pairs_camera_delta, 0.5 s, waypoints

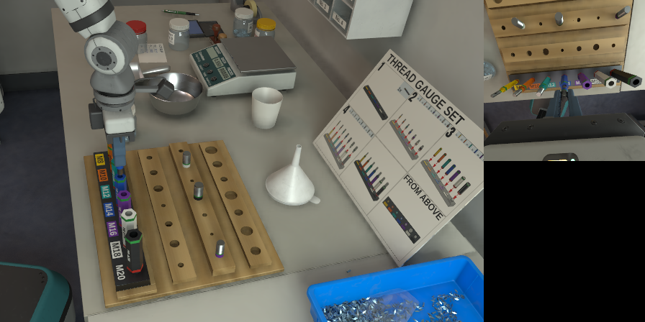R -230 -9 946, -10 77 63, 31 63 -71, 13. Base. Camera 782, 10 -77 -63

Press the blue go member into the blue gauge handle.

position x=-2 y=+9 z=+8 rotation rx=+0.0 ry=-0.1 rz=-0.3 grip=-13 | base forward=-1 left=+0 turn_left=+0.0
